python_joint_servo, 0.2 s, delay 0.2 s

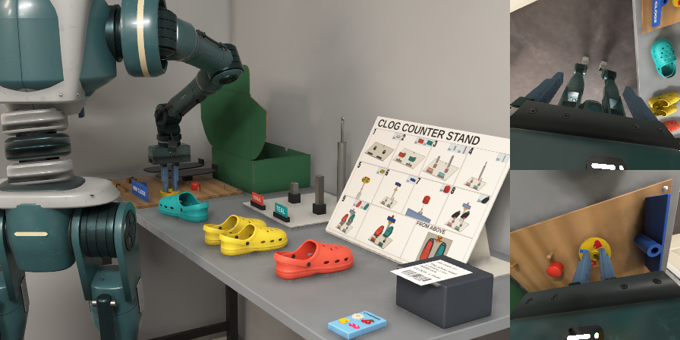R joints 75 27 -110 68 -93 60 17, 524 -184 830, 0 1 -100, -46 89 1, 16. L joints 107 24 -101 132 -81 77 -75, 271 51 1077, 0 0 -100, 0 -100 0, 110. Torso joints 494. Base. Camera -1431 -455 1294, 98 1 -21, 1 -100 -1
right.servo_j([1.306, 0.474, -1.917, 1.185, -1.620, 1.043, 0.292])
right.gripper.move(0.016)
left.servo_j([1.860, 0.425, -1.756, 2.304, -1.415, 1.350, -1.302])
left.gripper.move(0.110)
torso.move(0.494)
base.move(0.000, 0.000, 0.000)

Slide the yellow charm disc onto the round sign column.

right.servo_j([1.396, 0.583, -1.932, 1.365, -1.628, 1.089, 0.303])
right.gripper.move(0.000)
left.servo_j([1.863, 0.424, -1.753, 2.304, -1.411, 1.351, -1.302])
torso.move(0.493)
